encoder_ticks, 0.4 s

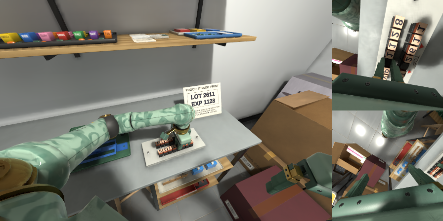R joints 109 55 -80 138 -114 121 -137, 328 -199 1057, -1 0 -100, 0 100 0, 110. L joints 64 27 -66 101 106 -127 65, 466 116 856, 0 0 -100, 70 71 0, 17. Torso joints 299. Base. Head 26 40. Camera 158 37 1344, 69 33 -64, 43 -90 0
3286,2669,1137,3613,753,3426,491,110,2776,2359,1299,3199,3252,605,2785,17,299,0,0,2048,2341,2504

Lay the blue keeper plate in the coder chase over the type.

3286,2669,1138,3613,754,3426,491,110,2784,2361,1296,3204,3263,601,2793,32,299,0,0,2048,2340,2505
